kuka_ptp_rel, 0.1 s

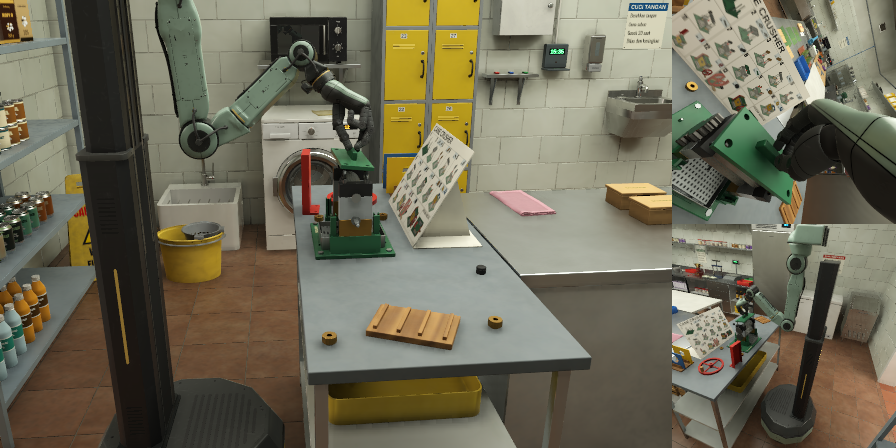R joints -7 -3 136 -22 -95 -12, 497 -33 1130, 1 -40 -92, 100 4 0, 3, tips 18 45 148, 31 69 150, 9 67 149, -14 51 67. Torso joints 840. Base. Camera 351 -1577 1460, 6 94 -33, 100 -7 0

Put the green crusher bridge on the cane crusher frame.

PTP_REL {A1 -0.01, A2 -0.20, A3 -0.14, A4 0.01, A5 0.30, A6 0.13}
GRIP(0.0)
SET_middle({middle_x -0.1, middle_y 0.4, middle_z 1.4})
